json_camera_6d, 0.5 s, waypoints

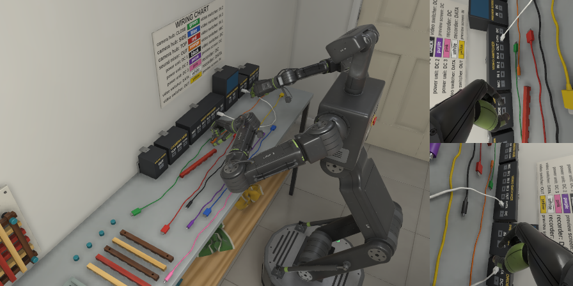R 216 -245 1878, -22 18 96, -95 18 -26, 9, tips 15 30 125, 15 64 125, 6 43 75, -10 40 66, -21 39 60. L -3 -8 1575, -65 68 34, 27 63 -73, 9, tips 15 -30 124, 15 -64 126, 6 -43 74, -10 -41 66, -21 -39 59. Base. Camera 1911, -1 -78 -62
{"right": {"position": [0.216, -0.245, 1.878], "rotation": [0.220, 0.967, -0.132, -0.950, 0.181, -0.256], "gripper": 0.009, "thumb": [0.015, 0.030, 0.125], "index": [0.015, 0.064, 0.125], "middle": [0.006, 0.043, 0.075], "ring": [-0.010, 0.040, 0.066], "little": [-0.021, 0.039, 0.060]}, "left": {"position": [-0.003, -0.008, 1.575], "rotation": [0.712, 0.378, 0.591, 0.274, 0.626, -0.730], "gripper": 0.009, "thumb": [0.015, -0.030, 0.124], "index": [0.015, -0.064, 0.126], "middle": [0.006, -0.043, 0.074], "ring": [-0.010, -0.041, 0.066], "little": [-0.021, -0.039, 0.059]}, "base": [0.000, 0.000, 0.000]}

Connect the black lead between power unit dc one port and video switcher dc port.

{"right": {"position": [0.207, -0.198, 1.830], "rotation": [-0.120, 0.971, -0.207, -0.987, -0.094, 0.128], "gripper": 0.009, "thumb": [0.015, 0.029, 0.125], "index": [0.015, 0.064, 0.125], "middle": [0.006, 0.043, 0.075], "ring": [-0.010, 0.040, 0.065], "little": [-0.021, 0.039, 0.059]}, "left": {"position": [-0.060, 0.099, 1.452], "rotation": [0.511, 0.114, 0.852, 0.750, 0.425, -0.507], "gripper": 0.009, "thumb": [0.015, -0.029, 0.124], "index": [0.015, -0.065, 0.125], "middle": [0.006, -0.043, 0.075], "ring": [-0.010, -0.041, 0.067], "little": [-0.021, -0.039, 0.059]}, "base": [0.000, 0.000, 0.000]}
